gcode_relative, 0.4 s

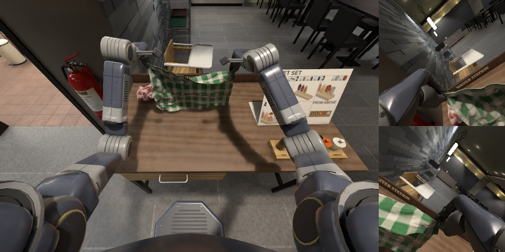R 691 -203 1087, 39 0 -92, 92 0 39, 0, tips 14 38 124, 24 46 124, 6 49 125, -10 43 56, -22 42 51. L 691 187 1112, 39 0 -92, -92 0 -39, 0, tips 13 -39 125, 24 -47 125, 6 -50 126, -10 -43 56, -22 -42 51. Base. Head 0 54. Camera 108 0 1451, 58 0 -81, 0 -100 0

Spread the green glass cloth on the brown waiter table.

G4 P0
